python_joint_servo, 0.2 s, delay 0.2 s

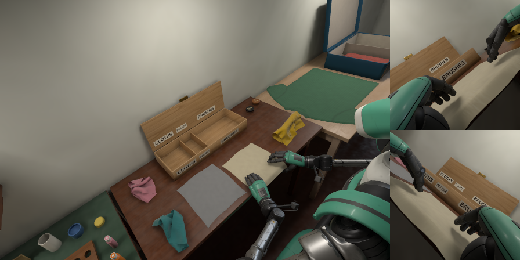R joints -12 41 -26 123 -32 -13 58, 430 -96 790, 57 30 -76, 67 36 65, 83, tips 15 0 125, 21 100 126, 4 96 125, -13 96 122, -27 96 106. L joints 56 59 -104 122 -55 -48 114, 431 75 790, 57 -31 -76, -68 35 -65, 84, tips 15 3 125, 21 -97 126, 4 -96 126, -12 -96 122, -28 -97 106. Torso joints 237. Base. Camera 98 566 1692, 65 -40 -65, -62 -77 -15
right.servo_j([-0.204, 0.714, -0.454, 2.138, -0.562, -0.229, 1.013])
right.gripper.move(0.083)
right.move_thumb(0.015, 0.000, 0.125)
right.move_index(0.021, 0.100, 0.126)
right.move_middle(0.004, 0.096, 0.125)
right.move_ring(-0.013, 0.096, 0.122)
right.move_little(-0.027, 0.096, 0.106)
left.servo_j([0.984, 1.038, -1.807, 2.132, -0.956, -0.839, 1.997])
left.gripper.move(0.084)
left.move_thumb(0.015, 0.003, 0.125)
left.move_index(0.021, -0.097, 0.126)
left.move_middle(0.004, -0.096, 0.126)
left.move_ring(-0.012, -0.096, 0.122)
left.move_little(-0.028, -0.097, 0.106)
torso.move(0.237)
base.move(0.000, 0.000, 0.000)

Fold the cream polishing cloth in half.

right.servo_j([-0.212, 0.730, -0.445, 2.160, -0.546, -0.238, 1.008])
right.gripper.move(0.072)
right.move_thumb(0.015, 0.003, 0.124)
right.move_index(0.021, 0.091, 0.125)
right.move_middle(0.004, 0.088, 0.125)
right.move_ring(-0.013, 0.089, 0.122)
right.move_little(-0.027, 0.090, 0.109)
left.servo_j([0.989, 1.056, -1.807, 2.153, -0.950, -0.839, 1.990])
left.gripper.move(0.073)
left.move_thumb(0.015, -0.002, 0.125)
left.move_index(0.021, -0.090, 0.126)
left.move_middle(0.004, -0.088, 0.126)
left.move_ring(-0.013, -0.091, 0.122)
left.move_little(-0.028, -0.091, 0.108)
